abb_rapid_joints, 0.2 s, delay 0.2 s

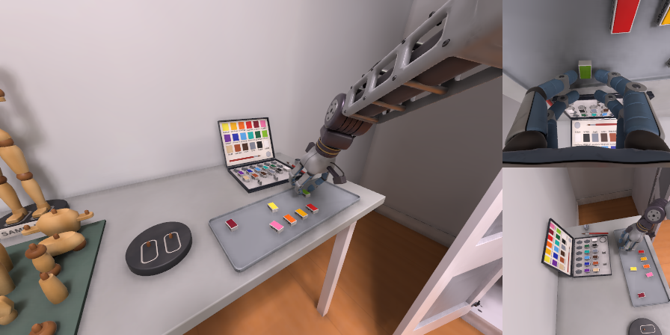R joints -17 9 107 16 42 -125, 802 209 35, 32 29 -90, -67 74 0, 25, tips 18 -20 147, 18 20 146, -18 20 147, -18 -20 147. Torso joints 26. Base. Head 18 24. Camera 300 219 303, 87 29 -40, 31 -95 0
MoveAbsJ [-17.3,8.8,107.0,15.6,42.0,-124.8], vmax, fine, tool0;
g_MoveTo 24.7;
Set_thumb [18.0,-20.3,146.8];
Set_index [18.4,20.4,146.3];
Set_middle [-18.4,20.4,146.7];
Set_ring [-18.4,-19.9,146.5];
Set_torso [26.3];
Set_base [0.0,0.0,0.0];
Set_head [18.2,23.7];

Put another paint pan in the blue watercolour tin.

MoveAbsJ [-17.2,9.3,108.0,16.1,40.5,-125.5], vmax, fine, tool0;
g_MoveTo 13.2;
Set_thumb [18.0,-12.9,145.8];
Set_index [18.4,13.2,145.3];
Set_middle [-18.4,11.9,145.3];
Set_ring [-18.4,-12.2,145.1];
